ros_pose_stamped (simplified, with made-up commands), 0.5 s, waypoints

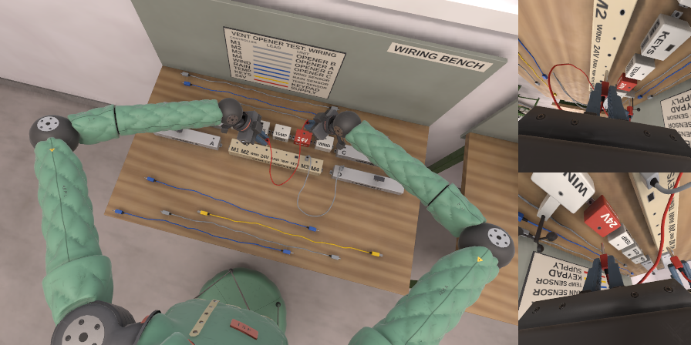R 847 -103 135, 25 52 -82, -90 44 1, 13. L 743 48 142, -1 -58 -82, 100 -1 0, 13. Base. Camera 304 -46 1265, 27 7 -96, 24 -97 0
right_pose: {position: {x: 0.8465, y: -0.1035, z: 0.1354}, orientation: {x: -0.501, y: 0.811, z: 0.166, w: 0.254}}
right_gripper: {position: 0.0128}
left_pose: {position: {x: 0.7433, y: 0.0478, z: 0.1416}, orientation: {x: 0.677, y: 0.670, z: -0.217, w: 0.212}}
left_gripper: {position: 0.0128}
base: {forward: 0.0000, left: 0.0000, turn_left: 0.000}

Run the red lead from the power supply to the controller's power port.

right_pose: {position: {x: 0.8456, y: -0.1058, z: 0.0955}, orientation: {x: -0.501, y: 0.809, z: 0.164, w: 0.259}}
right_gripper: {position: 0.0000}
left_pose: {position: {x: 0.7425, y: 0.0492, z: 0.1003}, orientation: {x: 0.673, y: 0.671, z: -0.222, w: 0.219}}
left_gripper: {position: 0.0000}
